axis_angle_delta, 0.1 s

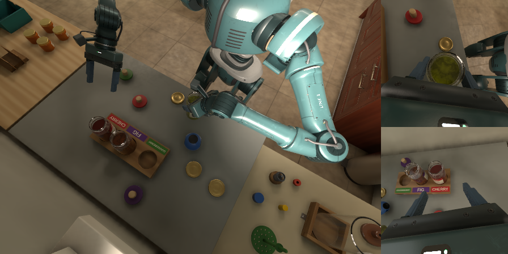R 553 -164 1055, 63 29 -72, 43 -90 1, 86. L 327 79 983, -6 -63 -77, -100 9 1, 70. Base. Camera 594 319 1571, -29 -26 -92, -73 68 4

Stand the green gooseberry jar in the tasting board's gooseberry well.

right position: 0.0 0.0 0.0
left position: 3.4 -0.8 0.5; rotation: -0.05 0.01 1.00 9.0; gripper: 5.9
base: 0.0 0.0 0.0
